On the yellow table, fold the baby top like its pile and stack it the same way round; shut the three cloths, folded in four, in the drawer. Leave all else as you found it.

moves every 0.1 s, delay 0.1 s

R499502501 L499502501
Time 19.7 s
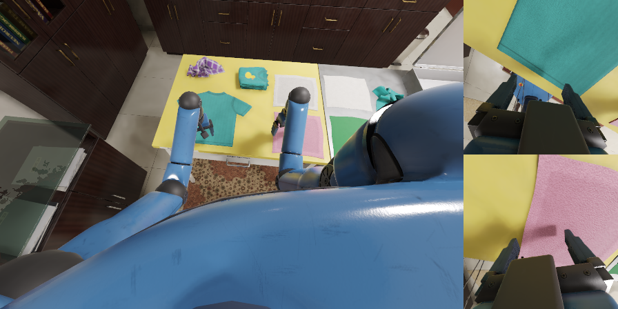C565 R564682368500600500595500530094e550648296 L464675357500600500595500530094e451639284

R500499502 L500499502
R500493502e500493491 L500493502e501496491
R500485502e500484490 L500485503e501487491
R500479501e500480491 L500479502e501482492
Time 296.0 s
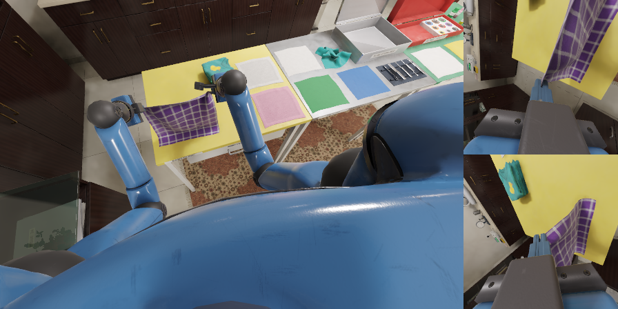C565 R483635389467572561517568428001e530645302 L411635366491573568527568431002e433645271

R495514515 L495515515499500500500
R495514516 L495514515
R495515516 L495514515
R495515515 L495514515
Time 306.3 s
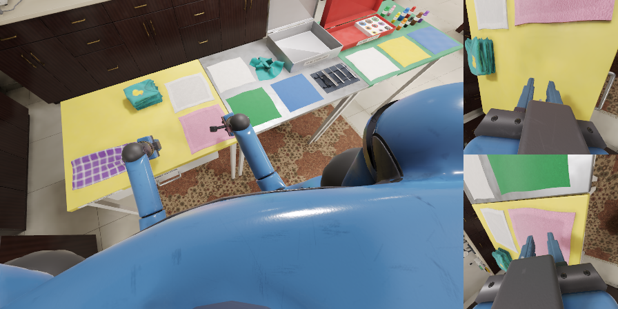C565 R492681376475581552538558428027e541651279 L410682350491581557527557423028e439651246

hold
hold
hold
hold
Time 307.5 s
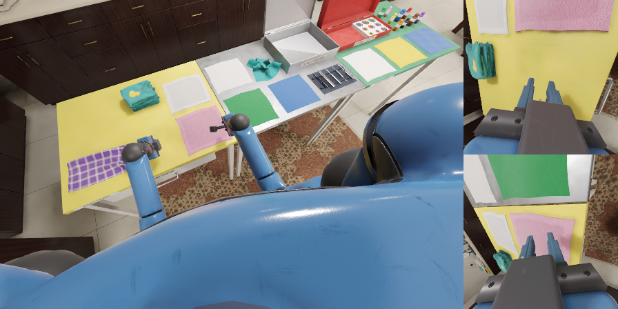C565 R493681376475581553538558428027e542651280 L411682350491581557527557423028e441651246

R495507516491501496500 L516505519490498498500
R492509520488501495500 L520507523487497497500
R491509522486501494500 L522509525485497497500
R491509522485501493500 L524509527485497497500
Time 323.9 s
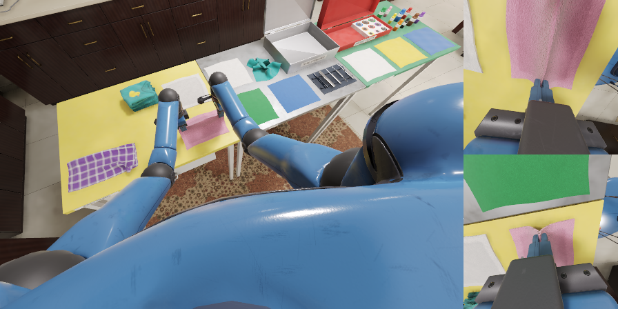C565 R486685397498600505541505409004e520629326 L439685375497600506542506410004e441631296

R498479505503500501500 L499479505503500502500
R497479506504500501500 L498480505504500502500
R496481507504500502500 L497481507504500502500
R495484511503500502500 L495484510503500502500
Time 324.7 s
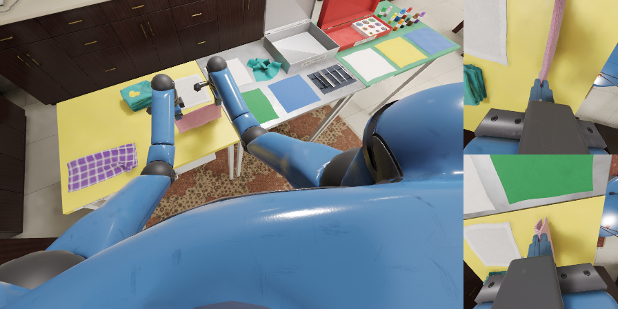C565 R483669402494599514541515410004e520628327 L436669381493599515542516410004e441630297

R498501504
hold
R499502503
hold
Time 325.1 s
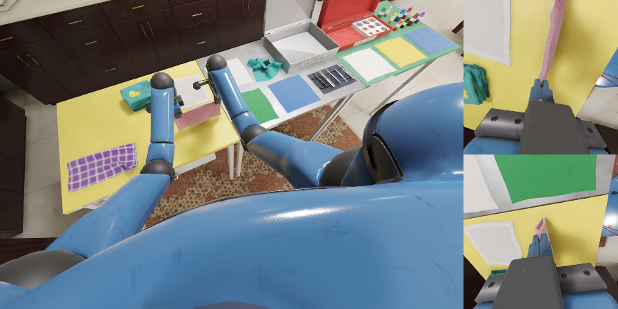C565 R483668403493599515541516410004e519627328 L436668382493599516541517411004e441629299

hold
hold
hold
hold
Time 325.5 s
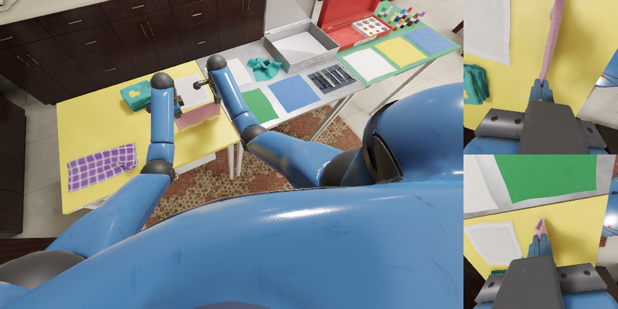C565 R483668403493599515541516410004e519627327 L436668382493599515541517411004e441629298

hold
hold
hold
hold
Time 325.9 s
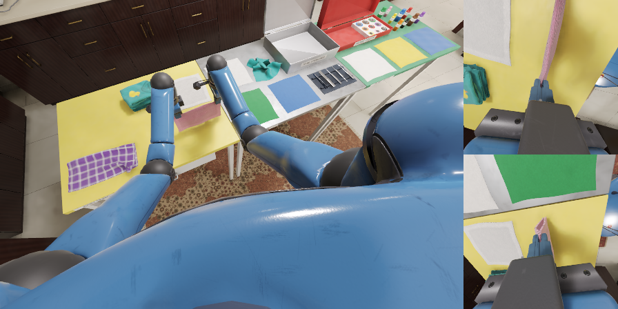C565 R483668403493599515541516410004e519627328 L436668382493599516541517411004e441629298

hold
hold
hold
hold
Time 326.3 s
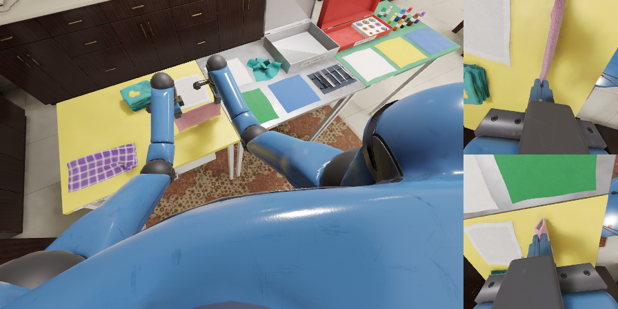C565 R483668403493599515541516410004e519627328 L436668382493599515541517411004e441629298

hold
hold
hold
hold
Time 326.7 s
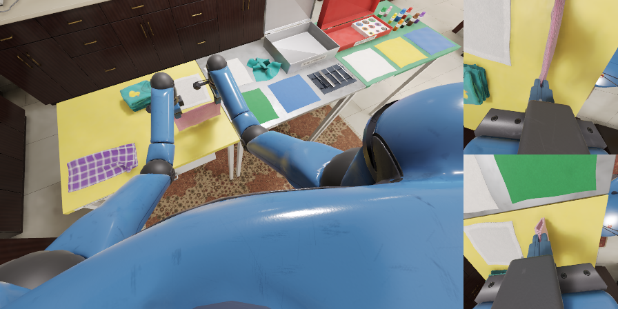C565 R483668403493599515541516410004e519627328 L436668382493599515541517411004e441629298

R499507502501500500500 L500507502
R500511501502500501500 L500512500502500501500
R501514498504499501500 L502515498503500501500
R503515495505499502500 L503515495504501502500
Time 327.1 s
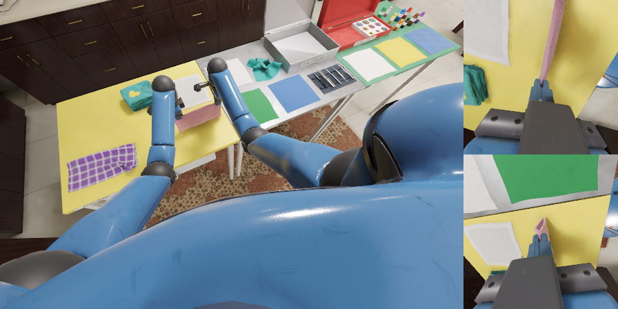C565 R483671403492598517541518411004e520628326 L436671381492598517541519411004e441630297

R505513491506500503500 L505513491506501503500
R507511487507500503500 L507511487507500503500
R507511484507500503500 L508510484507500503500
R507511484507500503500 L507510484507500504500
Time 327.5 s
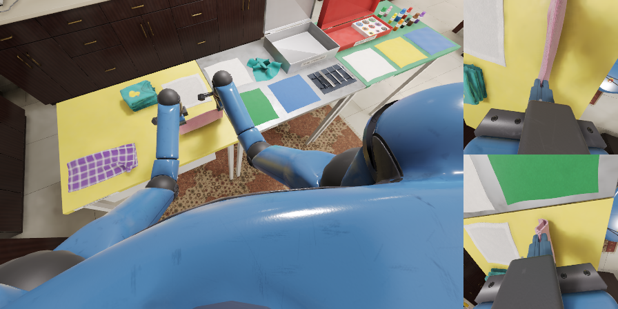C565 R486675397488596526540528413004e524636317 L439675375489596526540528413004e443637288

R507511486507500503500 L507512485507500504500
R507513486507500503500 L507513486507500503500
R507514487507500504500 L507514487507500503500
R507514487507500504500 L507514487507500504500
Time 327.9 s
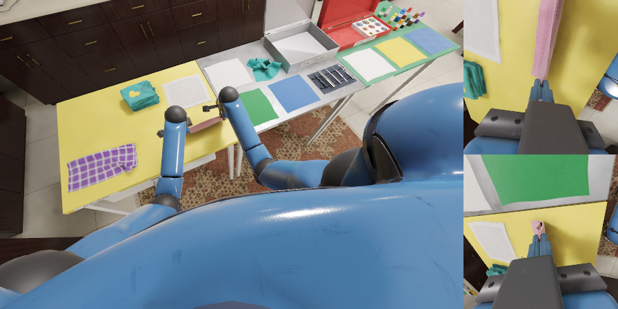C565 R489680390484592535539539416004e530644304 L442680368484592536538539416004e445644274

R506514487507500503500 L507514487507500504500
R506515487507500503500 L506515487507500503500
R506516487507500503500 L506515487507500503500
R506516488507500503500 L506516488507500503500
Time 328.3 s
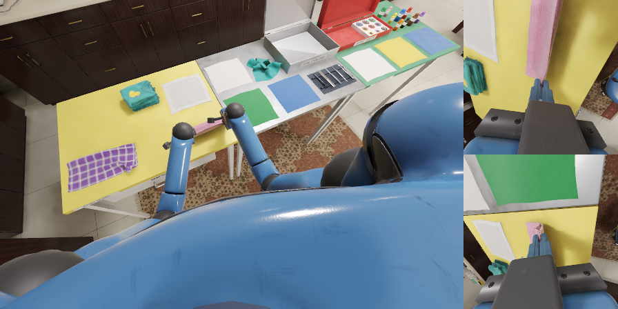C565 R492685383479587545537549421004e536649291 L445685361480587545536549421004e446648262

R506516488507500503500 L506516488506500503500
R506516488507500503500 L506516487506500503500
R507515487506500503500 L507515487506500503500
R507515487506500503500 L507515487506500503500
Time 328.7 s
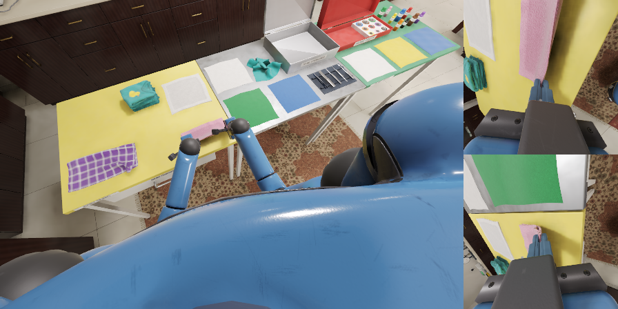C565 R495691377476581553534558426004e542651279 L448691355476581553534558426004e445650251

R506515488506500503500 L506514488506500503500
R506514488505500503500 L505513488505500503500
R505511490504500502500 L504511491504500502500
R503509494503500501500 L503509494503500501500
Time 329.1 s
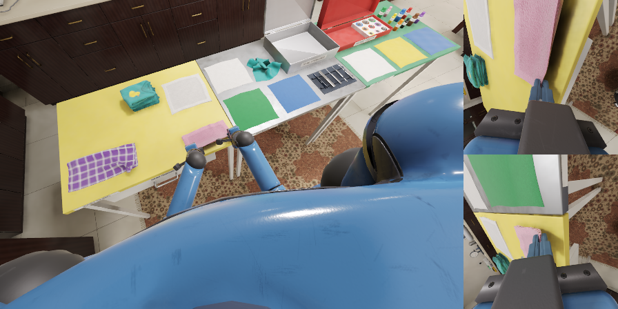C565 R498696371472576559532565431004e547651269 L451696349473576559531565431004e444651242

R501506498 L502506498
L500504500
hold
hold
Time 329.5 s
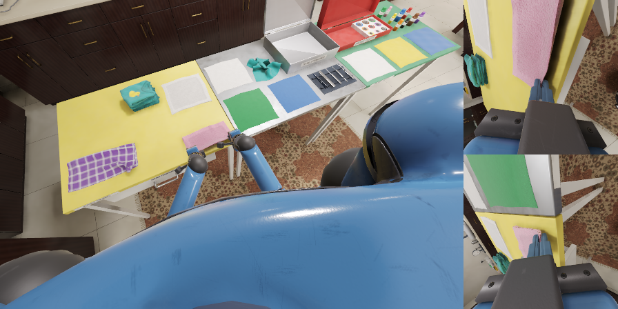C565 R498698370472575560532567432004e549651266 L451697348473575561531567432004e443651239

hold
R500502501501500500500
L500502500
hold
L500502500
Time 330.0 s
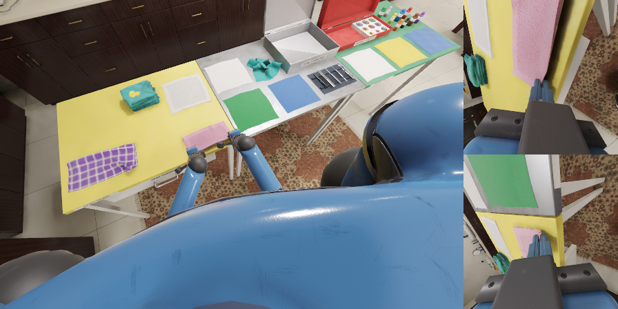C565 R498697370472574561532567433004e549651266 L451697348473575561531566432004e443651239

hold
hold
hold
R499502503500501500510 L498501504500500501510
R497501505500501501518 L497501507500500501518
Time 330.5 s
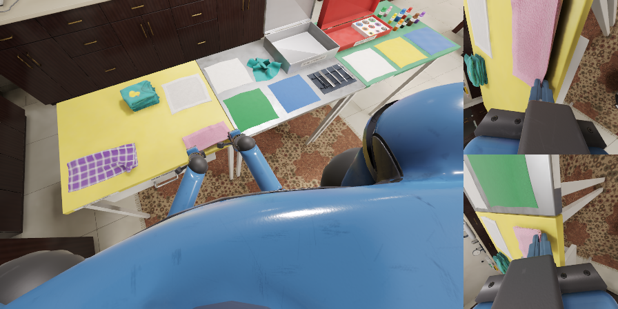C565 R498697370472574561532567433004e549651266 L451697348473575561531566432004e443651239

R497499506 L497499507
R499496503500500500523 L498497504501500500523
R502490495500500500500 L502491495
R506484488500500500508 L506484488500500500503
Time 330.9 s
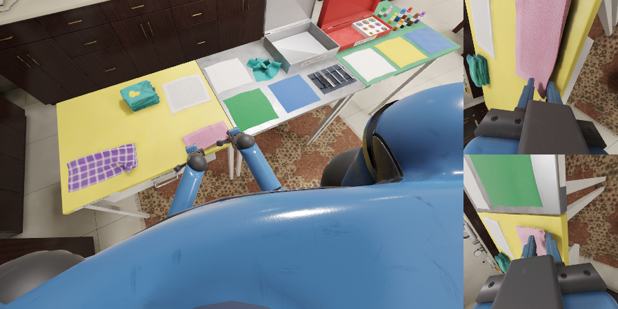C565 R498695370472574561531567432027e548651267 L450695349472574561531567433027e443651240

R506477492498500499500 L507477492498500499500
R505473500495500498503 L506472501495500498503
R505472511493500497500 L506471511493500498500
R507474518492500496500 L506473518493500497500
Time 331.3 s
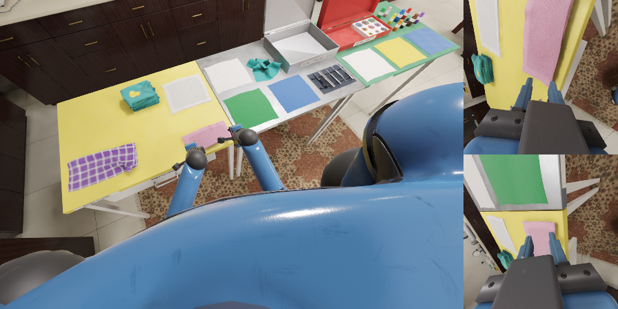C565 R500684369474577557532563429033e549651266 L453684347474577558532563430033e443651241

R506480521492500496500 L506479520492500496500
R505485521492500495503 L505485520492499495503
R503488522492499494500 L504488522492499494500
R502489525492499493500 L503489524492500493500
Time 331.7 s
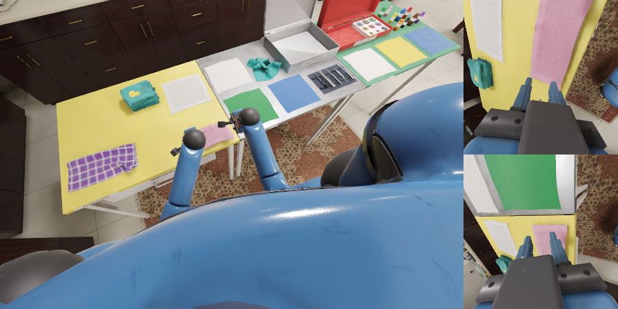C565 R503674376479585548536552423036e543651279 L456674354479585548536553423036e447650254

R501490529492500493500 L501491527491500493500
R499492532492500493500 L500492530491499494500
R498494535491499493500 L499493533492499494500
R497495538491499494503 L498495534492499493503
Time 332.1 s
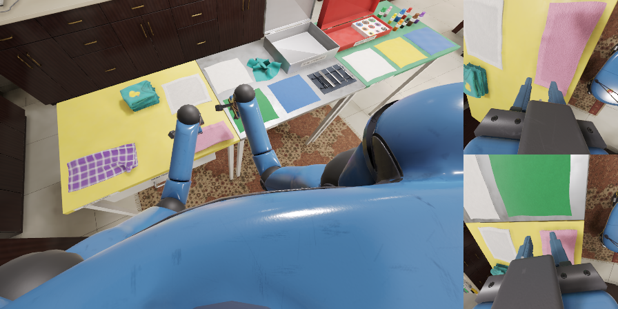C565 R504670389488592536541538417036e536647298 L457669366487592536542538418036e449645272

R496496539492499494500 L497497535492499493500
R495498537493500494504 L496497535493500494504
R495500531495500495500 L496499529495500496500
R496501524496499497500 L498501521496500497500
